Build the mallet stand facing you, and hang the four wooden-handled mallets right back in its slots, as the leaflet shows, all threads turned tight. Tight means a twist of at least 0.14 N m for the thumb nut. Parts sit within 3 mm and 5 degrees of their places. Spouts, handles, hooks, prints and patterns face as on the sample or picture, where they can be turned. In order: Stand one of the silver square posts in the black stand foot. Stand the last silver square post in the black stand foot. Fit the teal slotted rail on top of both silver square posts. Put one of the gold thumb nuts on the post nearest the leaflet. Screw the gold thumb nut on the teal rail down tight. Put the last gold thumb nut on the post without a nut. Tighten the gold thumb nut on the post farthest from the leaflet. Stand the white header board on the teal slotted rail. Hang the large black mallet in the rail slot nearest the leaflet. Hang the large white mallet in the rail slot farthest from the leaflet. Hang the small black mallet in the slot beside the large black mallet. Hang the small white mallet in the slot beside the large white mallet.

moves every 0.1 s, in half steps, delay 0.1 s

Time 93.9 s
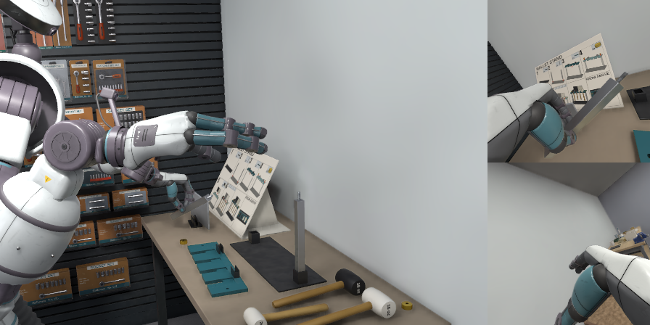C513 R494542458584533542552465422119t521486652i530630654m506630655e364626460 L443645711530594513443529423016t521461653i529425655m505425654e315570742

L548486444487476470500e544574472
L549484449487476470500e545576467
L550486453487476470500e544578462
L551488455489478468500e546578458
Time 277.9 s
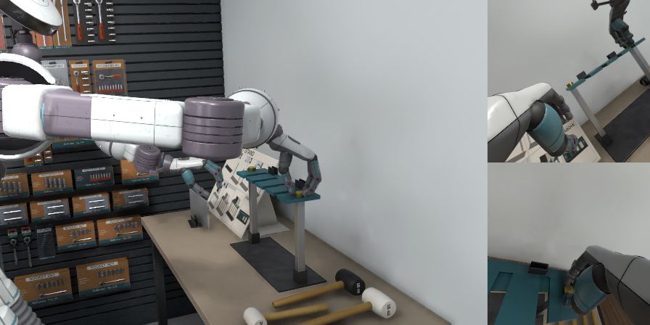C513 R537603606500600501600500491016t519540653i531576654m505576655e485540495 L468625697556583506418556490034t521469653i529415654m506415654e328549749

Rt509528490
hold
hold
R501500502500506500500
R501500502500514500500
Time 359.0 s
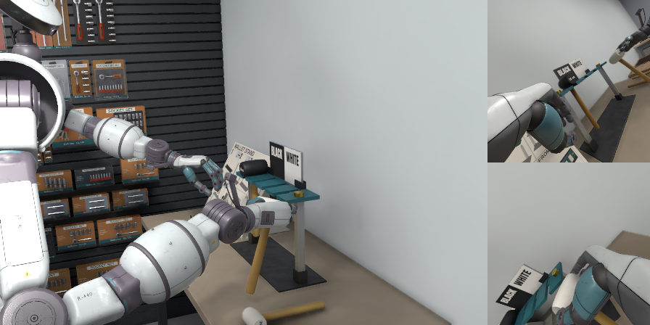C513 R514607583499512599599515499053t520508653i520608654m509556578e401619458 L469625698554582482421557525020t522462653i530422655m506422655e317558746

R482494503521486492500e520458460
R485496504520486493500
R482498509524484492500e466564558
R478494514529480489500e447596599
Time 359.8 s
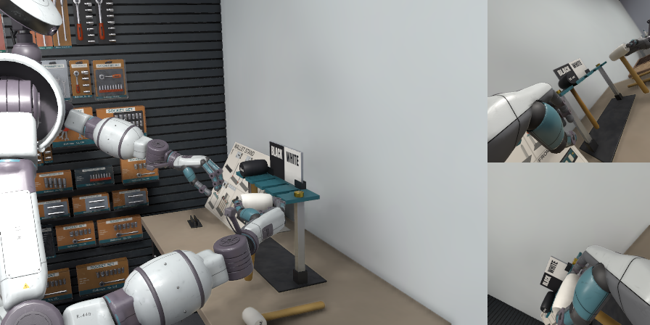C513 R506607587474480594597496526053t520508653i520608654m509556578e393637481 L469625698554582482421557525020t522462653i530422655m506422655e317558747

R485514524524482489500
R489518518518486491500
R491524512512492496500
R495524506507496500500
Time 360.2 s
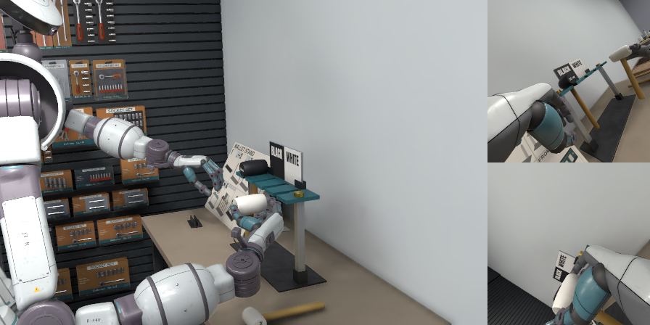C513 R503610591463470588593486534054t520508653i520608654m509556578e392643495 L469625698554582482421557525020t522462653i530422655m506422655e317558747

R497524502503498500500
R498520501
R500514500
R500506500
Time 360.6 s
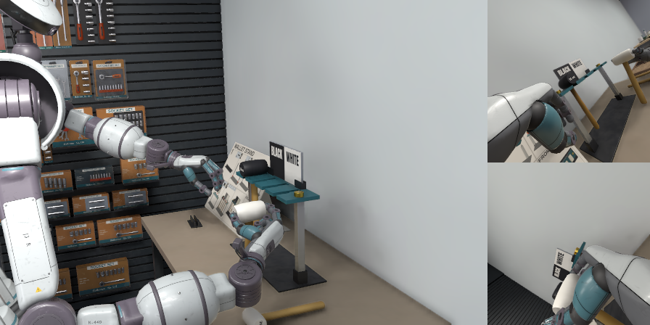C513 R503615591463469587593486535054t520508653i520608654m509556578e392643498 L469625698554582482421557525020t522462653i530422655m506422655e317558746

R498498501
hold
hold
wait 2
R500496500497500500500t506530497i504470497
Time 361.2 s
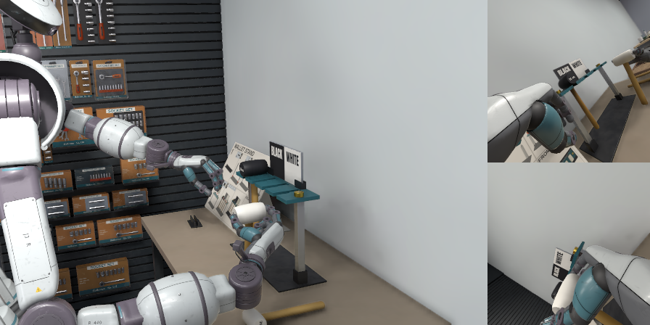C513 R503616591463469587593486535054t521508653i520608654m509556578e392644498 L469625698554582482421557525020t522462653i530422655m506422655e317558746

R499494498492502496500t506523499i503477499
R499492498481504491500t505518500i502482500
R497490500472504489500t505514500i502485500
R499488498466504488500t504512500i502488500e525464419
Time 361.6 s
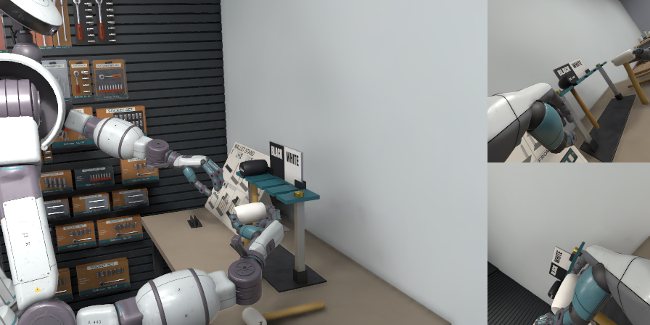C513 R503616591463478590593486534055t522507653i520608654m509556578e392642495 L469625698554582482421557525020t522462653i530422655m506422655e317558746

R498488497463506487500t503511500i501490500
R498488497462506486500t503510500i501491500
R497490500462506486500t503509500i501492500
R497490500462506486500t502508500
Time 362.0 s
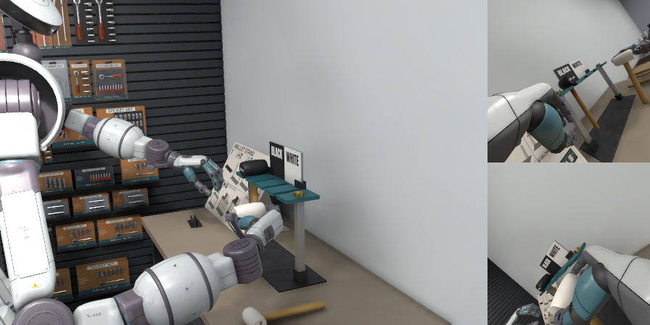C513 R503615591466505594593486535055t522507653i520608654m509556578e398634478 L469625698554582482421557525020t522462653i530422655m506422655e317558746

R497490500462506486500i501492500m500499501
R498490501462506486500t501507500i501493500m500499502
R498490501462506486500
R497492502462506486500t500507501m500500502
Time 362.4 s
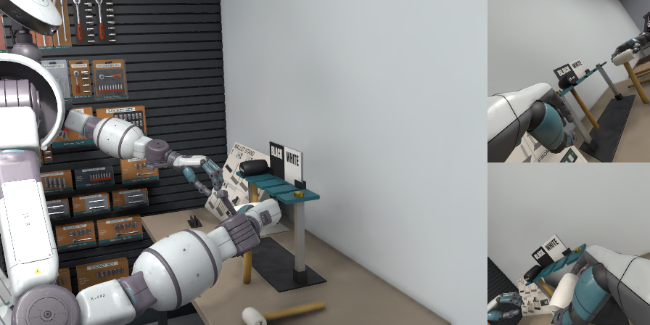C513 R503614591472535589593486535055t524506653i520608654m509555580e409617458 L469625698554582482421557525020t522462653i530422655m506422655e317558746

R498492504462506486500
R496492505464504485500i501494501m500500502
R498492504465504486500t499507500
R498494504473504490500
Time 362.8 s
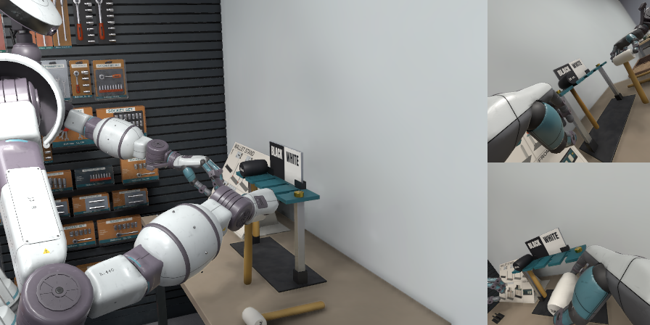C513 R502613591478556580593486535055t524506654i520608654m509555582e415608452 L469625698554582482421557525020t522462653i530422655m506422655e317558746

R500496503482504493500t498507500
hold
hold
R501500502
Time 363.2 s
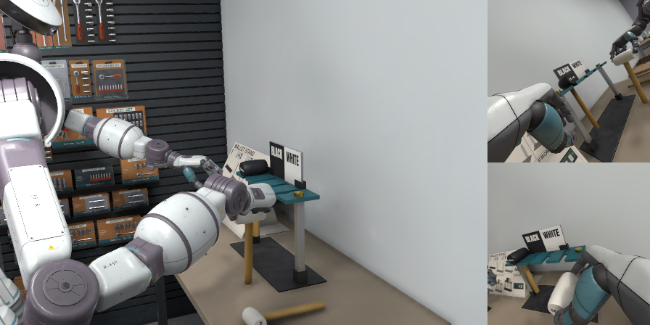C513 R502613591483565574593486534055t522507653i520609654m509555582e418606452 L469625698554582482421557525020t522462653i530422655m506422655e317558746

hold
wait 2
Rt500509500i501490500m500499501
Rt500519499i502481499
R500500500t501530497i504470497
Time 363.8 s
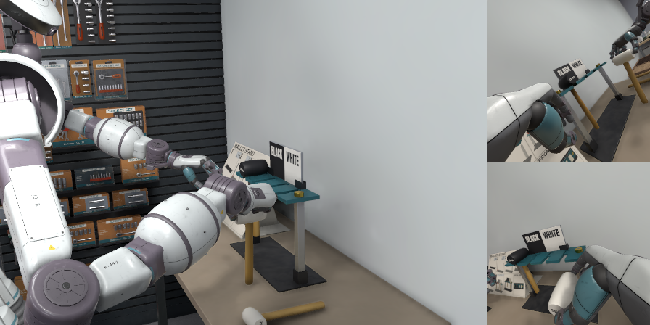C513 R502613591482565574593486534054t522507653i521608654m509555583e418607452 L469625698554582482421557525020t522462653i530422655m506422655e317558747

R500496500504500502500t501534496i504467496m500501498
R502486499507500502500t502535496m500501497
R504474502508500504500i504467496
R508454514504500502500m500500498
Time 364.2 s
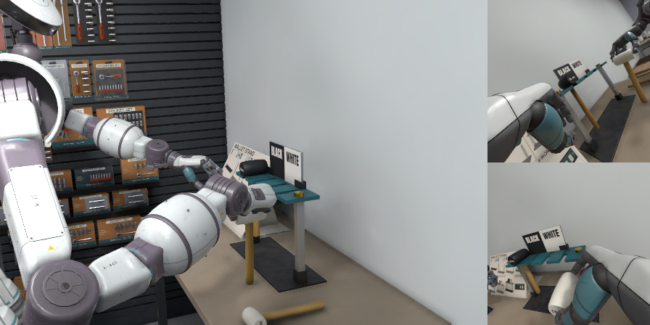C513 R502612591481563575593487534053t519507653i520607654m509555581e418607452 L469625698554582482421557525020t522462653i530422655m506422655e317558747

R514438529496498501500
R521434549486498498500t508534497
R531438562480500497500
R534452559482500499500
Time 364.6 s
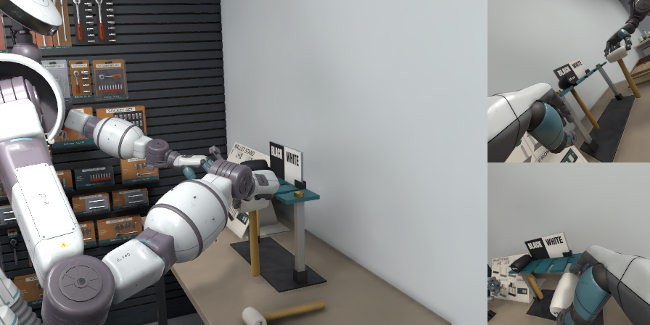C513 R506602598480567572593489536053t518507653i521607654m509555579e431606461 L469625698554582482421557525020t522462653i530422655m506422655e317558747

R536464548486500498500
R529480529
R525488514497500500500
R515494504
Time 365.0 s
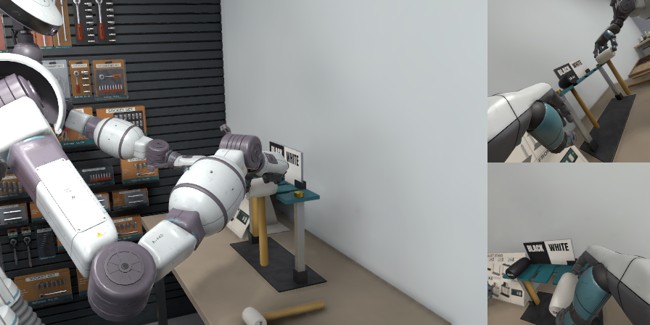C513 R513597606481573566593491536053t519507653i521607654m509555579e442606471 L469625698554582482421557524020t522462653i530422655m506422655e317558747

R511492502t507535496i503467496m500501499
hold
hold
hold
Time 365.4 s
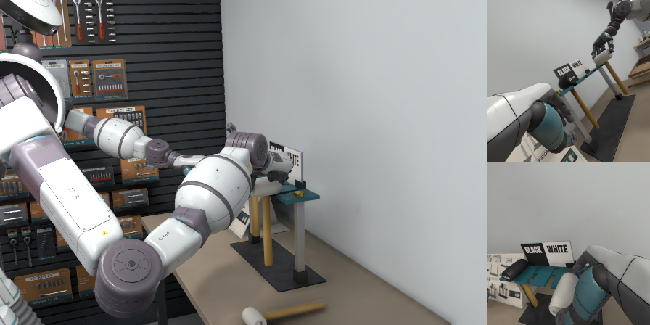C513 R515597607481573566593492537054t520507653i520607654m509556579e443606472 L469625698554582482421557525020t522462653i530422655m506422655e317558747

hold
hold
hold
hold
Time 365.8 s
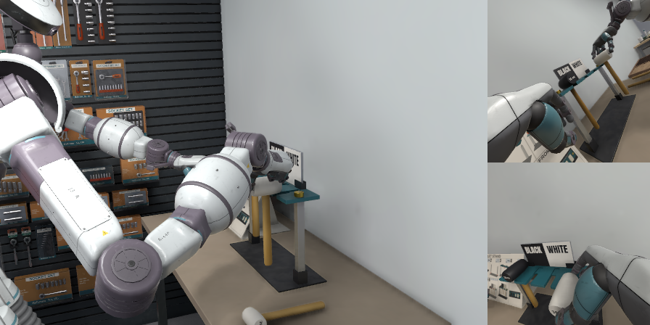C513 R515597607481573566593492537054t521507653i520607654m509556579e443606472 L469625698554582482421557525020t522462653i530422655m506422655e317558747

hold
hold
R500494500
R505494504
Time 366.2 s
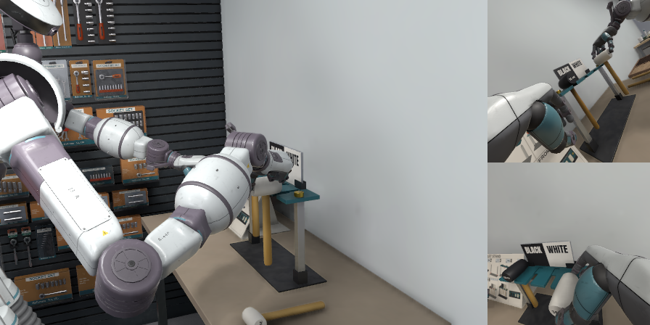C513 R515597607481573566593492537054t521507653i520607654m509556579e443606472 L469625698554582482421557525020t522462653i530422655m506422655e317558747

R513492508
R523492511
R530494510
R533496511
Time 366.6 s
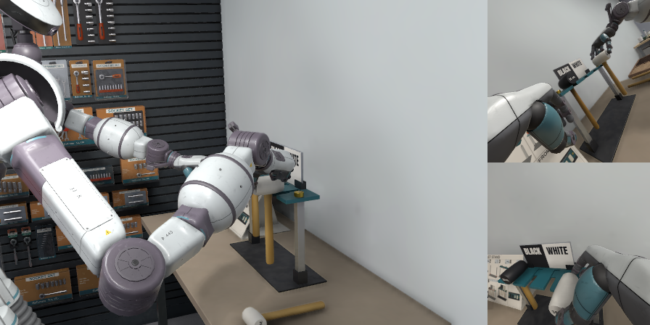C513 R518597609481573566593492537054t521507653i520607654m509556579e445606475 L469625698554582482421557525020t522462653i530422655m506422655e317558747

R533496511
R532494513
R531494512
R528492511
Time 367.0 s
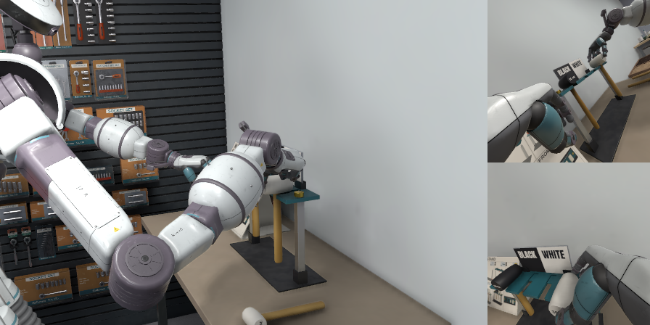C513 R525597611480573566593492537054t521507653i520607654m509556579e449605480 L469625698554582482421557525020t522462653i530422655m506422655e317558747

R520494507
R514496505
hold
hold
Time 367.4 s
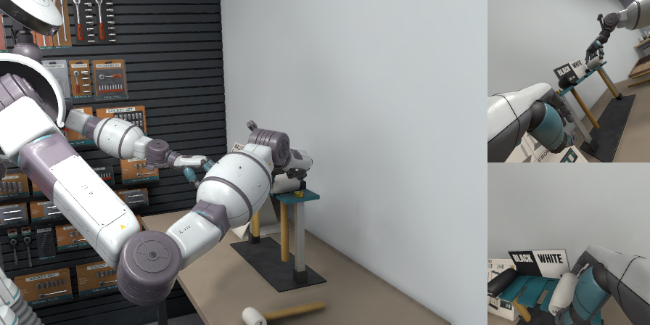C513 R529597613480573566593492537054t521507653i520607654m509556579e450605482 L469625698554582482421557525020t522462653i530422655m506422655e317558747

hold
hold
hold
R500494497
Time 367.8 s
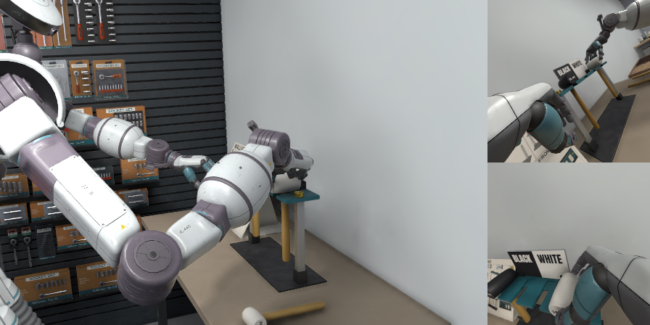C513 R529597613481573566593492537054t521507653i520607654m509556579e450605483 L469625698554582482421557525020t522462653i530422655m506422655e317558747

R502494499
R504494499
R503496500499500498500
R502500499
R502502499
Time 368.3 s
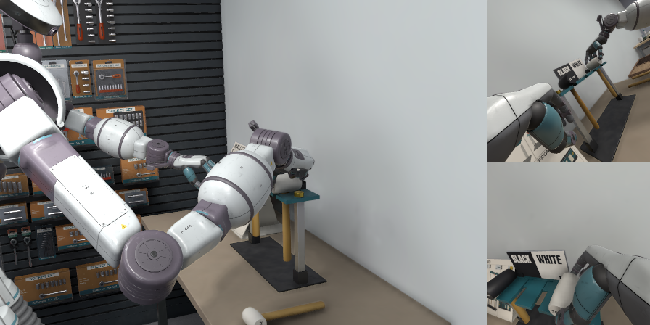C513 R530598613481574565593491537054t521507653i520607654m509556579e451605483 L469625698554582482421557525020t522462653i530422655m506422655e317558747

R500500497
R500498497
R499498498
hold
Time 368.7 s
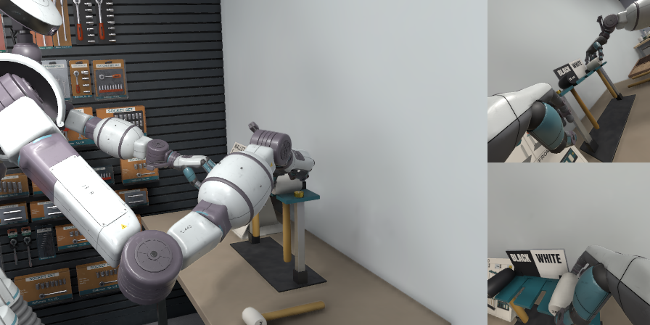C513 R530598613481574565593491537054t521507653i520607654m509556579e451605483 L469625698554582482421557525020t522462653i530422655m506422655e317558746

hold
Rt504534496
hold
hold
R499494498
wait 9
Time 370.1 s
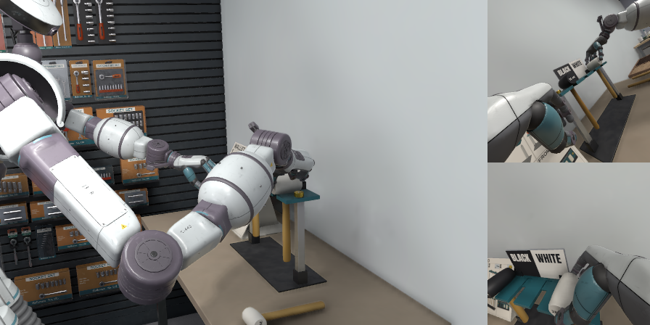C513 R530598613481574565593491537054t521507653i520607654m509556579e451605483 L469625698554582482421557525020t522462653i530422655m506422655e317558747

hold
Rt503534496
R499500498t502527498i504473498
Rt501510500i501490500
Rt501500500i500501500
R500498500t500499500
Ri500501500
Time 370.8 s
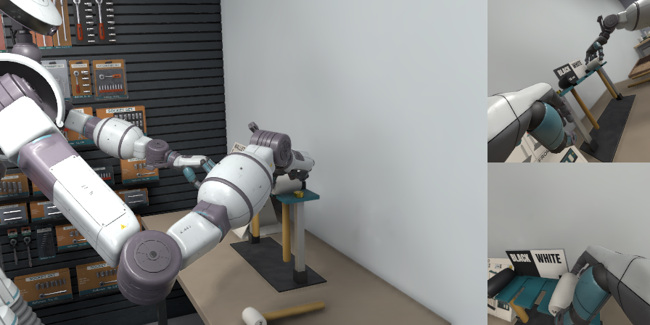C513 R530598613481573565593491537057t521505653i520609654m509556579e451605483 L469625698554582482421557525020t522462653i530422655m506422655e317558746

R500500500t501500500
Rt501498500i500502500
Rt501497500i500503500
Ri500503500
Rt500499500i500501500m500499504
Rt500501500i501500500m500498509
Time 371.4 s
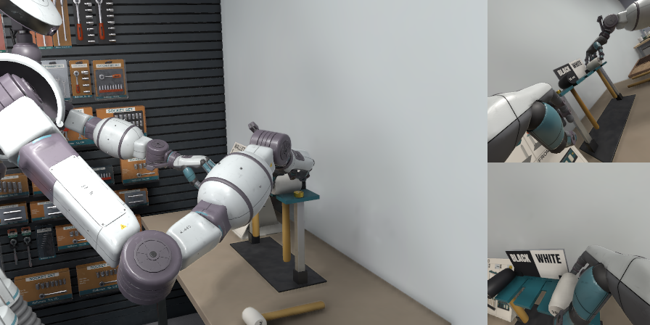C513 R530598613481573565593491537061t522502653i520612654m509556579e451605483 L469625698554582482421557525020t522462653i530422655m506422655e317558746

Rt500502500m500498509
Ri501499500m500499509
Rm500500506
R500498500
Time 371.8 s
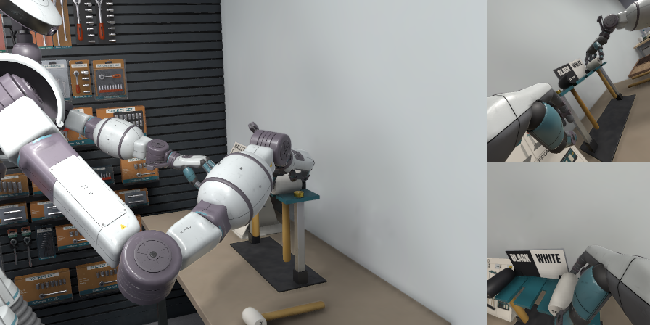C513 R530598613481573565593491537058t522504653i521611654m509554590e451605483 L469625698554582482421557525020t522462653i530422655m506422655e317558746

hold
R500494497m500500501
R501486494
R499476488499500498500
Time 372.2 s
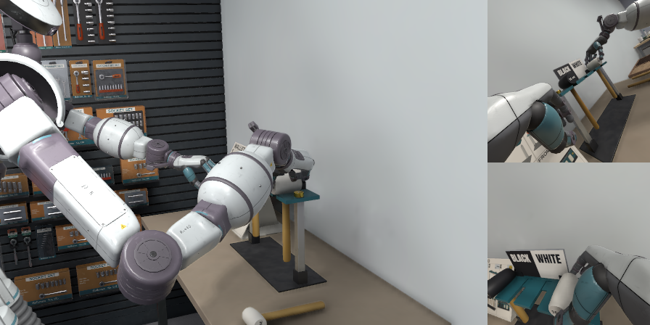C513 R530597613481573565593491537058t522504653i521611654m509554592e451605483 L469625698554582482421557525020t522462653i530422655m506422655e317558747

R497466482
R493466473499496496500t500501500i501497501
R490474463498492491500t500502500i501498500
R489494451496486485500
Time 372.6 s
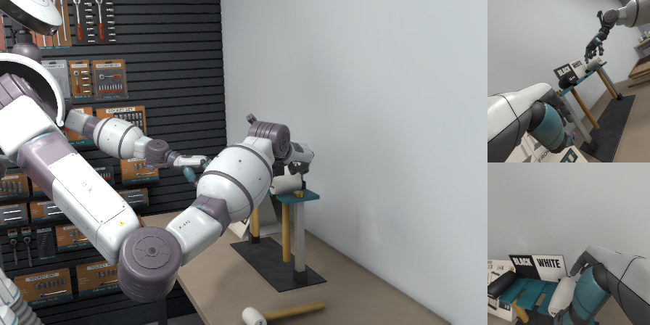C513 R529592609482574564592489538057t522504653i521610655m509554593e451603480 L469625698554582482421557525020t522462653i530422655m506422655e317558746

R490514443495480479500
R489530438494476475500
R490536436493476470500
R487540435493474470500
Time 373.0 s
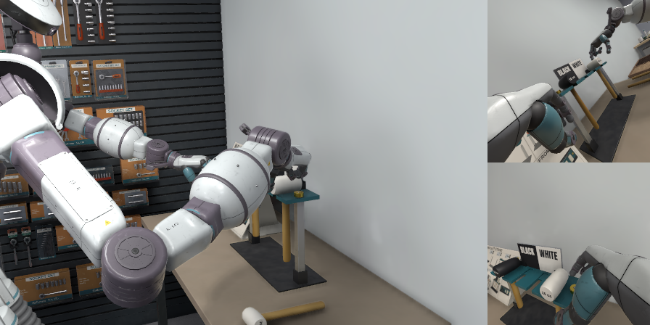C513 R527595597486579559583478551055t522506653i522609654m509554593e447599469 L469625698554582482421557525020t522462653i530422655m506422655e317558746

R487542435493474470500
R488542437493474470500
R490540436491474472500
R490542436491474472500
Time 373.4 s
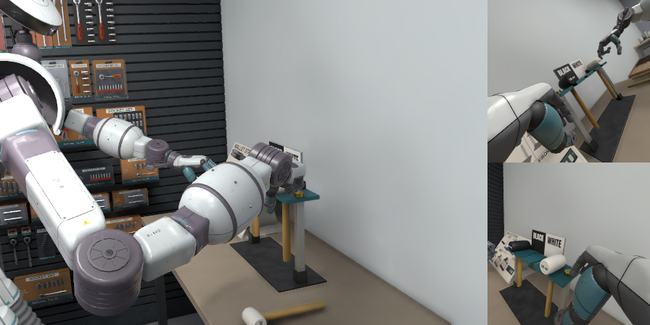C513 R524604582495585552565464567055t522506653i522609654m509554593e437595455 L469625698554582482421557525020t522462653i530422655m506422655e317558746

R488542437491474472500
R487544435491472472500
R487542435491472472500
R488542434491474472500
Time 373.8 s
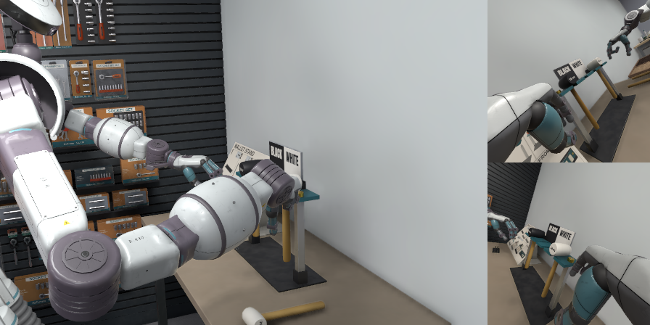C513 R522613569503589546543457579055t522506653i522609654m509554593e429593448 L469625698554582482421557525020t522462653i530422655m506422655e317558746

R488542437493474470500
R487542435493474470500
R487544435491474472500
R487544435490474470500
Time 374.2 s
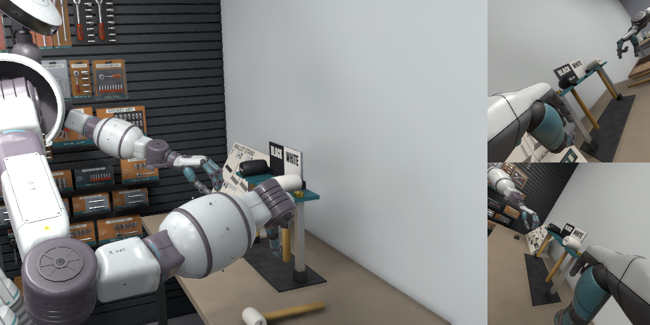C513 R520621556514589543519455587055t522506653i522609654m509554593e420594443 L469625698554582482421557525020t522462653i530422655m506422655e317558746

R487544435490474470500
R487544435491474472500
R487544435490472473500
R488544434489472471500
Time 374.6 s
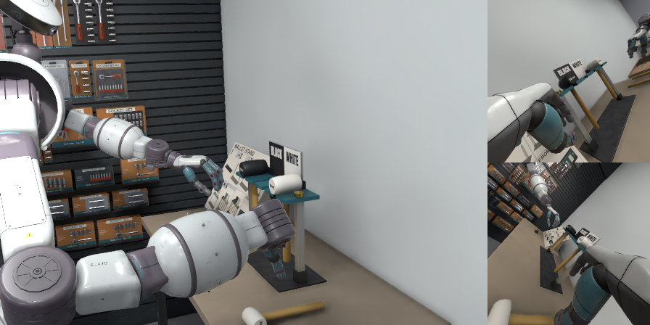C513 R518630543525587542494459591055t522506653i522609654m509554593e413597441 L469625698554582482421557525020t522462653i530422655m506422655e317558747

R488544434490474470500
R488544434490474470500
R487546435491474472500
R488544434491474472500e476498491
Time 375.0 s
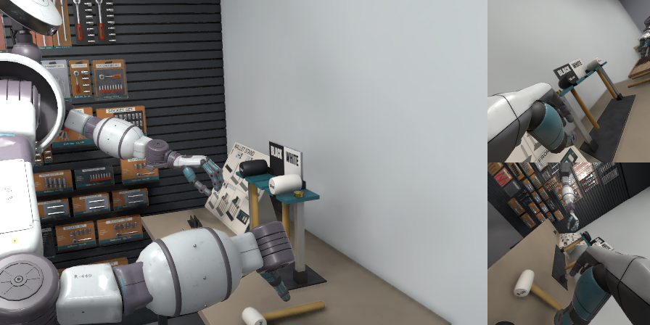C513 R516638529536584542469468590055t522506653i522609654m509554593e406599440 L469625698554582482421557525020t522462653i530422655m506422655e317558747

R488546434491474472500
R490544436489476471500
R487546442491478474500
R491544452492480479500
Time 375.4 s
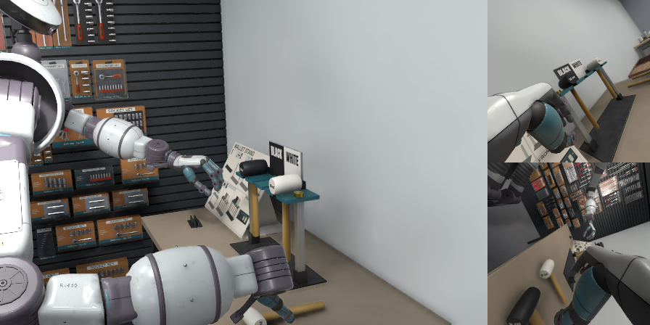C513 R513647517544578544450481584055t522506653i522609654m509554593e401599438 L469625698554582482421557525020t522462653i530422655m506422655e317558746

R497542465494486485500
R501538482496492491500
R502534496
R504526502
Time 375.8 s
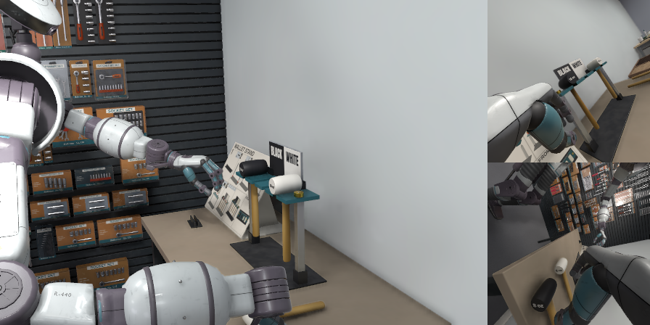C513 R513655512547575546442488581055t522506653i522609654m509554593e400601440 L469625698554582482421557525020t522462653i530422655m506422655e317558746

R502518503
hold
R500504500
hold
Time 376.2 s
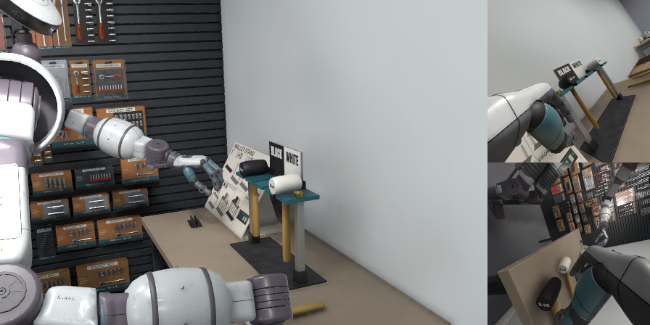C513 R514657512547576545442488581055t522506653i522609654m509554593e400602441 L469625698554582482421557525020t522462653i530422655m506422655e317558746

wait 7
R500508500
R500518500
R500534500e502508506
R500544500499498498500
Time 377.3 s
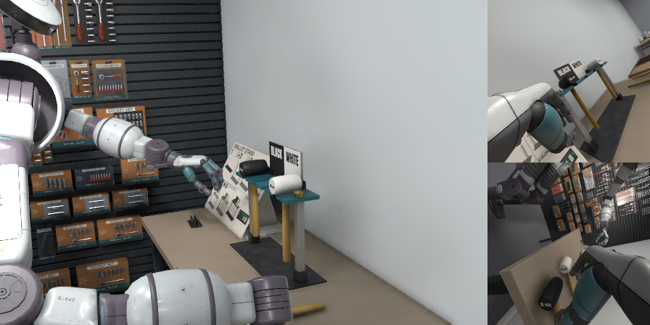C513 R514659512547576545442488581055t522506653i522609654m509554593e401604442 L469625698554582482421557525020t522462653i530422655m506422655e317558746

R500544500
R500536500
R502522499
R500514500
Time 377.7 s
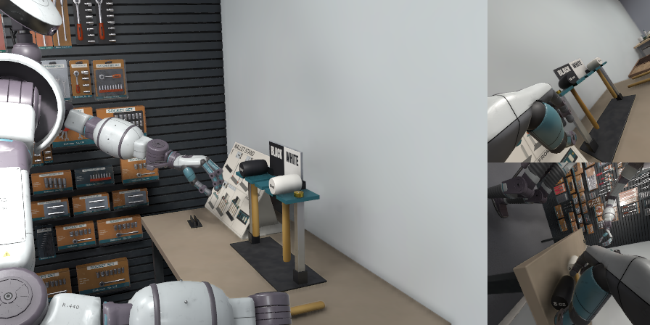C513 R514667512547576545442488580055t522506653i522609654m509554593e401606444 L469625698554582482421557525020t522462653i530422655m506422655e317558746

hold
hold
Rt500502500i500496500
Rt500505500i500493500
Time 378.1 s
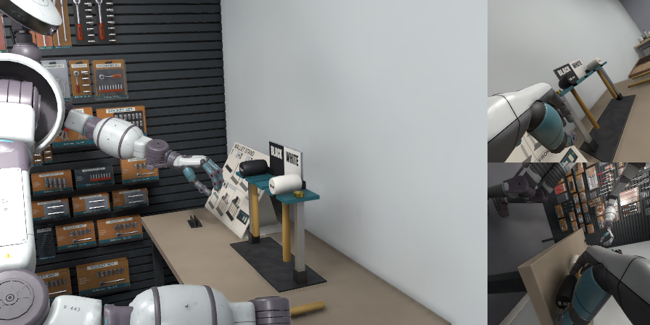C513 R514668512547576545442488580055t522506653i522609654m509554593e401607444 L469625698554582482421557525020t522462653i530422655m506422655e317558746

Ri500493500
Rt500505500i500493500
Rt499505500i499494500
Rt500505500i499500500
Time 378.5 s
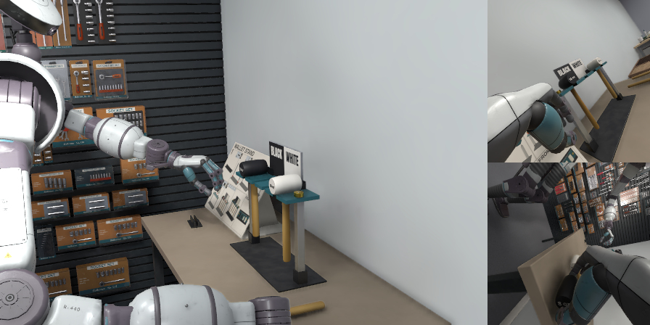C513 R514668512547576545442488580046t522512653i522601654m509554593e401607444 L469625698554582482421557525020t522462653i530422655m506422655e317558746

Rt500501500i500499500
Rt500507500i501492500m500500499
Rt501515499i502483499m500500496
Rt501520498i502478498
Rt501520498m500500496
Rt501522498i502479498m500500496
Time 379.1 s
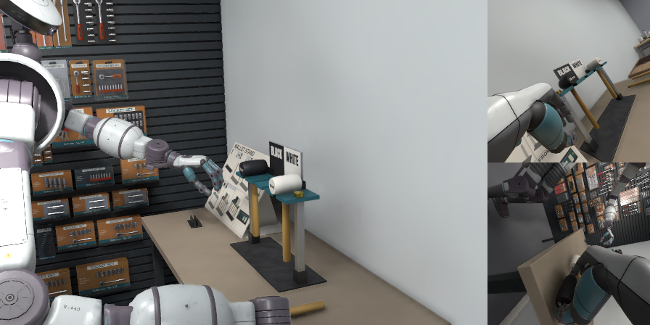C513 R514669512547576545442489580043t521514653i521599654m509554589e401607444 L469625698554582482421557525020t522462653i530422655m506422655e317558746

Ri503479497m500500496
Rm500500496
Rm500500496
hold
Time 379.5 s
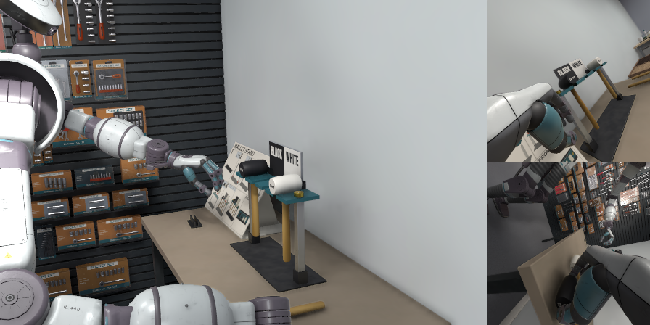C513 R514668512547576545442489580043t521513653i522598654m509554584e401607444 L469625698554582482421557525020t522462653i530422655m506422655e317558746

R500498500m500500496
R500494500
R500480500
R500462503m500502498
